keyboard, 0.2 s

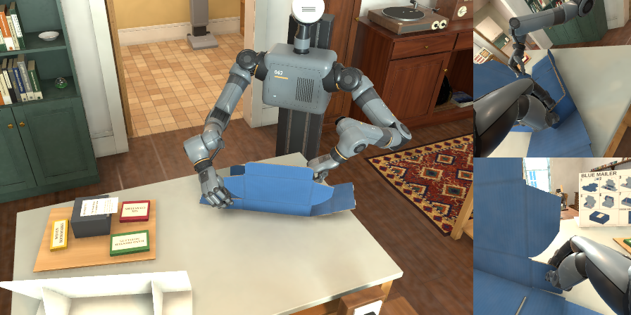R -17 977 1116, 63 77 -12, -14 -4 -99, 0, tips 16 38 123, 24 53 125, 6 51 123, -13 49 120. L 292 968 1207, 0 100 -1, 100 0 -2, 0, tips 17 -40 123, 24 -55 124, 6 -51 125, -14 -43 56. Base. Camera 1829, 1 58 81, 100 -1 0

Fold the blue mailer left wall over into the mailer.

R> r1 w7 k5 j1 L> a1 f4 s2
